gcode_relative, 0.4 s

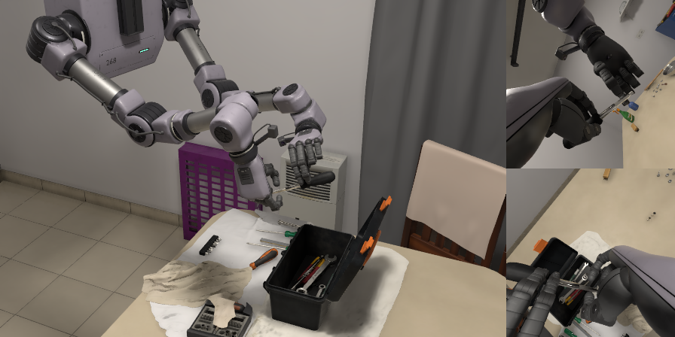R 695 -98 384, 2 78 -62, 43 -57 -70, 10, tips 15 29 108, 22 64 110, 5 44 74, -11 40 66, -27 37 60. L 743 -56 414, 58 -47 -66, -14 75 -65, 14, tips 16 -33 124, 22 -63 125, 5 -61 125, -12 -43 56, -28 -40 51. Base. Camera 1478 -1155 1168, -55 68 -48, 78 63 0

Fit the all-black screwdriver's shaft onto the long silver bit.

T1 G91 G1 X-8.0 Y-17.5 Z6.2 A0.0 B0.0 C0.0 S9.8
T2 G91 G1 X0.0 Y0.0 Z0.0 A0.0 B0.0 C0.0 S0.0
